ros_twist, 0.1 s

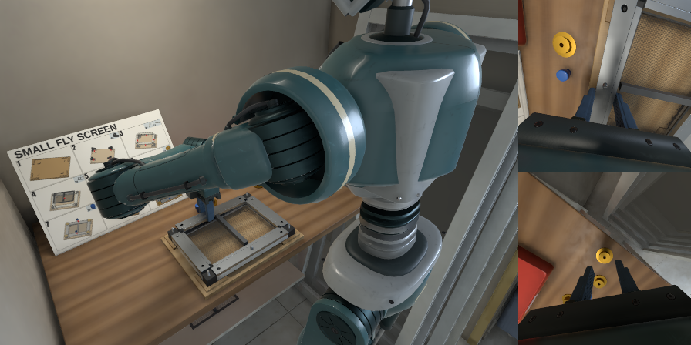R 455 -298 892, 0 0 -100, -73 -69 0, 39. L 441 127 869, 0 1 -100, -99 12 0, 33. Base. Camera -208 524 1479, 61 -58 -54, -71 -71 -4

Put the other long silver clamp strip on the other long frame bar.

right_twist: {linear: {x: 0.000, y: 0.000, z: 0.000}, angular: {x: 0.00, y: 0.00, z: 0.00}}
right_gripper: {position: 0.039}
left_twist: {linear: {x: 0.001, y: -0.001, z: 0.070}, angular: {x: 0.00, y: 0.00, z: 0.00}}
left_gripper: {position: 0.023}
cmd_vel: {linear: {x: 0.000, y: 0.000}, angular: {z: 0.00}}
